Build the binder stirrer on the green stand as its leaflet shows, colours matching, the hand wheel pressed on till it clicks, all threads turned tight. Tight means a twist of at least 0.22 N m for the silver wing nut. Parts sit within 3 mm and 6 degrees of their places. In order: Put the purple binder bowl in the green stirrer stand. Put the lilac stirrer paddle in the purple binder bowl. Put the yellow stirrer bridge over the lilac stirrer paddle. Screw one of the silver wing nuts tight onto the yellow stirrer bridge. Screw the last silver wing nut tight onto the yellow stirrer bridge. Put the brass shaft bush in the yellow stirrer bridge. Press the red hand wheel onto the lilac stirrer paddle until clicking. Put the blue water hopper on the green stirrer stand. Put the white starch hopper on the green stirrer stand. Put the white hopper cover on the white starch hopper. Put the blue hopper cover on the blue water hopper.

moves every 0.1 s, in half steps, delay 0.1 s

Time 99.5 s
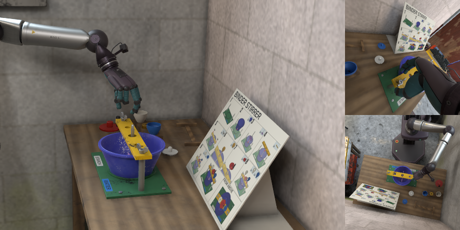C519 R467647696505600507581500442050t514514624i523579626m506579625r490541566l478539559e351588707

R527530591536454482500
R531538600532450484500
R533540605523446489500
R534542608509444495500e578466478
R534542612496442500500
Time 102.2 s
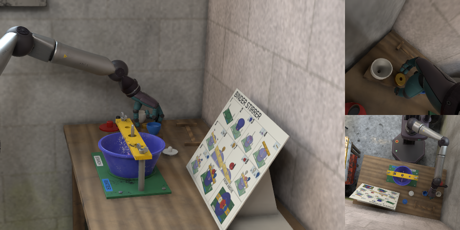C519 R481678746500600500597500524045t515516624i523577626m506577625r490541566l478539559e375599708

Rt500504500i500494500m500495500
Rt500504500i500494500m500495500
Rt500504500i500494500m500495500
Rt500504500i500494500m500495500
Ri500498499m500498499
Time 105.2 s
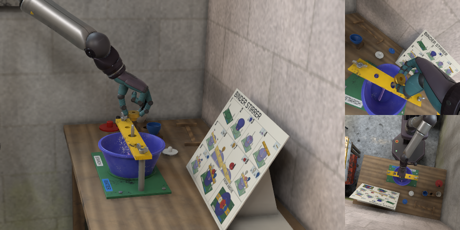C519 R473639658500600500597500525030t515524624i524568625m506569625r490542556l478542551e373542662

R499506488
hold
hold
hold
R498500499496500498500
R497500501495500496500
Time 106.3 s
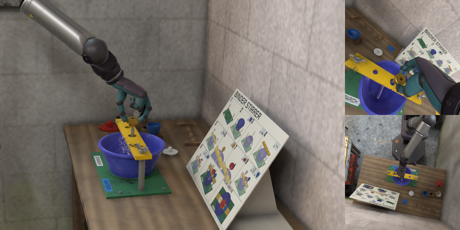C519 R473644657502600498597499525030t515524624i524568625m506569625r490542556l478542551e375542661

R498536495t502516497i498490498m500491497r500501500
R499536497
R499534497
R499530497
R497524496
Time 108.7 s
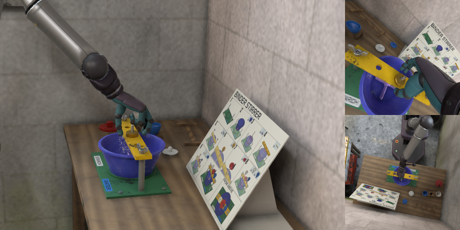C519 R473653657502600498597499525050t515514624i524578626m507580625r490540565l479539559e380543660

R490454531516488503500t500504500i500497500m500495500e478488487
R484466557527482509500t500504500m500495500
R477482584534474512500t500499500i500499500m500499500
R473496600539470517500t500505499i500497499m500498499r500500499l501500499
R471508610540466518500t499500500i500499500m499500500r499500500l501500500
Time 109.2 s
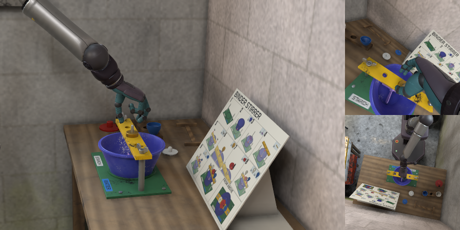C519 R470645668495599513593499537040t515518624i524574626m507574625r490540566l478539559e379541656

R471516615538464518500t500507499i500496499m500496499r500500499l500500499e548524517
R470520617533462518500t501512498i499494499m500494499r500500497l500500498
R470524621527460518500t500500501i500501500m500500501r500500501l500500501
R469526623522460515500t500496501r500500501
R469526623513460511500
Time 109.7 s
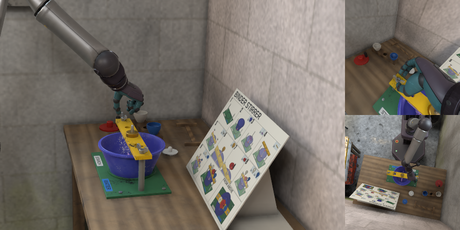C519 R463649694476591532580500560029t515526624i523570625m506570625r490540565l479539559e389547661

R466526624505460504500m500501500e523538549
R465526626497460496500e509536555
R463526626491460487500e495534560
R463526626485460480500e484530559
R463526626483462472500e475530561
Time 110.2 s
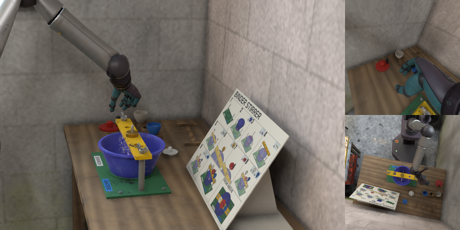C519 R455655721467592523558500581036t515521625i524573625m506572625r490540566l479539560e391555672

R462530624483464467500e467532562
R462534619483466463500e462536564
R464540609483468463500e463538562
R469544596486472464500e468540556
R474548572490478471500e478536545
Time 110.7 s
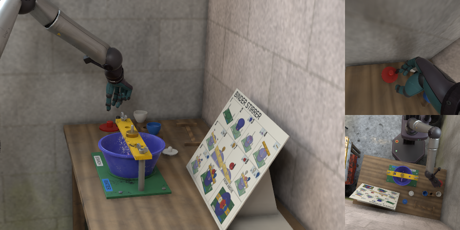C519 R448663746487599504535501594036t515521625i524573625m506572625r490540566l479539560e383562685

R483548543494484479500e490532533
R490538520497490488500
R497522505499496493500
hold
hold
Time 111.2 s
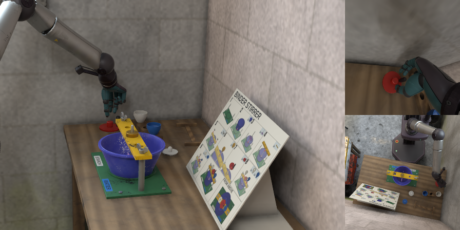C519 R446671754500600499526501597036t515521625i524573625m506572625r490540566l479539560e382567690

hold
R499518497503502499500
R499538497
R499552497
R499548497502500501500
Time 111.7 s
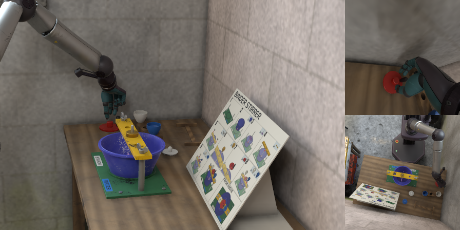C519 R446675754500600500526500596036t515521625i524573625m506572625r490540566l479539560e384569691

R498530499
R499514497
hold
hold
hold
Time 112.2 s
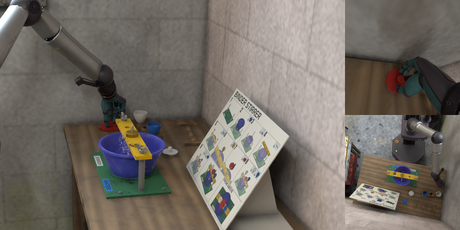C519 R446681754500600500526500596036t515521625i524573625m506572625r490540566l479539560e387571691

Rt500506500i500496500m500495500
R498500499
Ri500496500m500495500
Rt500505500i500496500m500495500
R499498497t500504500i500496500m500495500
Rt500504500i500496500m500495500
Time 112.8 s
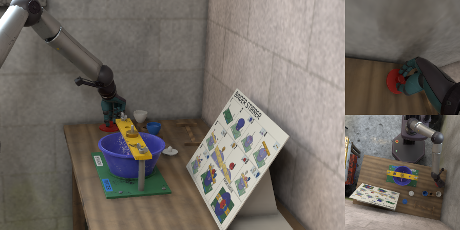C519 R446681754500600500526500596023t515528625i524567625m506566626r490540566l479539560e387571691

Rt500505500i500496500m500495500
Rt500500499i500496500m500499499
Ri500495500m500500499
Rt500507498i499499499m500496498l500500499
Rt501517496i499496499m500492498r500501498l500500498
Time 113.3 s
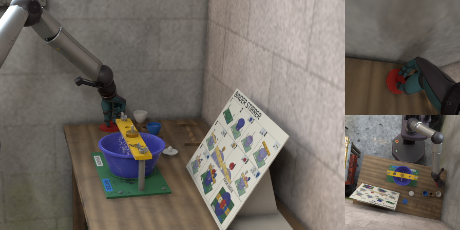C519 R446681754500600500526500596020t515528624i524562626m506564625r490540566l479539560e387571691

Rt501518496m500492498r500500497l501500497
R499484497500502500500t501518495i499493498m500491497r500500497
R499462497500506500500i499492497m499489495r500500497l501501497
R500432491500512500500r500500497e462468491
R502404483500518500500r500500497l501500498e448454484
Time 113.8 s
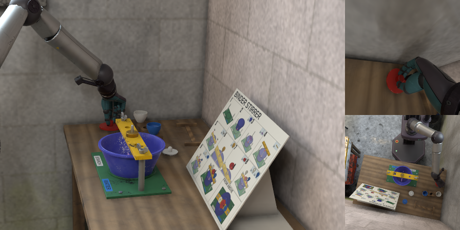C519 R446678754500600500528500596016t515532624i524563625m506563626r490540562l479539556e384568690

R506386470500524500500m500490496r500500497l500500498e439444475
R510380456500528500500e439440466
R515388436500530500500r500501497l500500498e443444461
R522400419500532500500t502520493i498492497m500489495l500501498
R526416401500534500500t502522492i498491497m500487495
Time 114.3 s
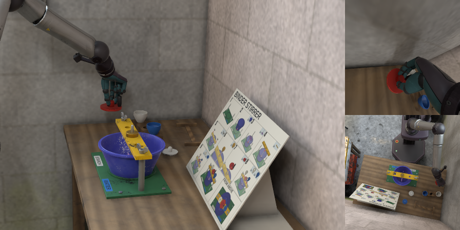C519 R448655746500600501546499589016t515532624i524563625m506563625r490541558l479540553e372555682

R529432390500534500500t502524491i498490497m500486494r499501498
R531450382498534499500l500501499
R531464377497534501500m499486494r499501499e478470463
R533474374497534501500r500502499l500501499e483476467
R534480372500534500500e488478470
